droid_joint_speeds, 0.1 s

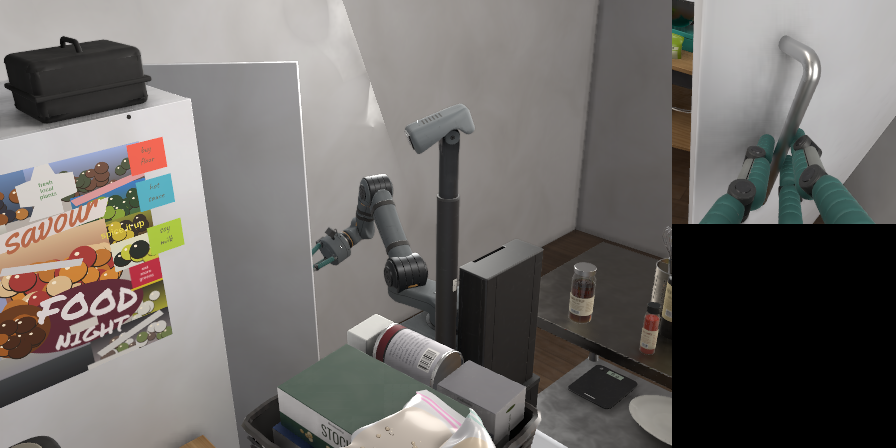R joints -13 35 45 106 33 103 -66, 565 180 1031, 3 96 -27, 50 22 84, 19. Torso joints 744. Base. Camera -1029 1270 2078, 71 -57 -41, -64 -77 -5

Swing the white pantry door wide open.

[0.27, -0.20, 0.25, -0.69, -0.09, 0.23, 0.30, 0.99, 0.000, 0.000, 0.000, 0.00]
